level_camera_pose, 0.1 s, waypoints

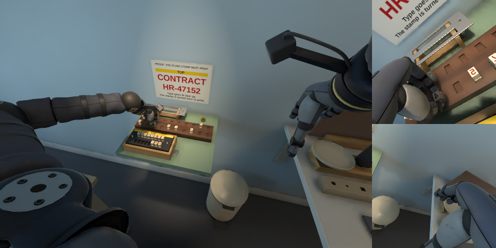R 227 224 217, 0 100 0, 52 0 85, 96, tips 15 -12 123, 21 106 124, 4 106 125, -13 107 122, -28 104 102. L -158 505 542, 1 100 0, -23 0 -97, 3, tips 15 -32 124, 16 -58 125, 7 -43 73, -10 -40 65, -21 -39 59. Camera 1352, 0 69 73, 100 0 0
R557556304500600500552500585096t500500500i500500500m500500500r500500500l500500500 L460626386501600500477500403003t500500500i500500500m500500500r500500500l500500500

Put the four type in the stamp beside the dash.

L460626385500600500476500403000t500493499i501506499m500500497r500500497l501500498
